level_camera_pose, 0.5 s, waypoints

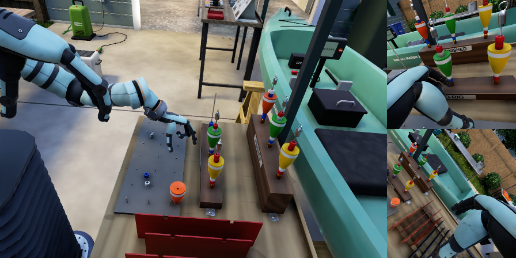R -141 170 231, 0 100 0, 99 0 14, 81, tips 13 -10 103, 18 89 104, 3 90 105. L 6 515 553, 24 87 -44, -88 0 -47, 45, tips 13 0 105, 13 -79 105, 5 -36 62. Base. Camera 616, 5 63 77, 100 -7 0
R465543308500600500599500514081t500500500i500500500m500500500 L501629388524587456412500453045t500500500i500500500m500500500 B500500500

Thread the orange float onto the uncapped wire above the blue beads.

R465543307 L497630360524587456412500453046i500499500
